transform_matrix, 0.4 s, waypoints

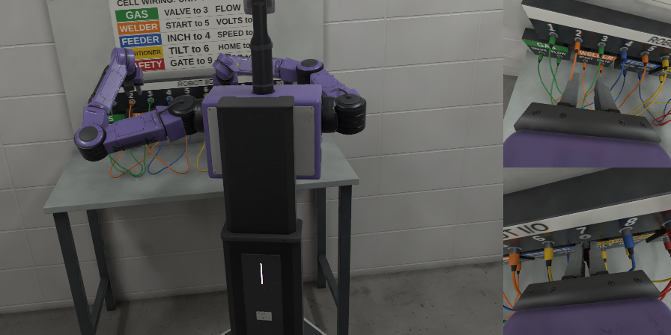R 585 229 1030, 67 18 -72, 25 -97 0, 15. L 382 529 1106, 69 17 -71, 24 -97 0, 30. Base. Camera -1446 -211 1628, 90 16 -41, 15 -99 -6
right matrix: 0.700 0.250 0.669 0.585 0.178 -0.968 0.176 0.229 0.691 -0.004 -0.723 1.030; gripper: 0.015
left matrix: 0.686 0.236 0.688 0.382 0.166 -0.972 0.168 0.529 0.709 -0.001 -0.706 1.106; gripper: 0.030
base: 0.000 0.000 0.000

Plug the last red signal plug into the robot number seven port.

right matrix: 0.701 0.255 0.667 0.601 0.180 -0.967 0.181 0.233 0.691 -0.007 -0.723 1.031; gripper: 0.000
left matrix: 0.686 0.236 0.689 0.382 0.166 -0.972 0.168 0.529 0.709 -0.001 -0.706 1.106
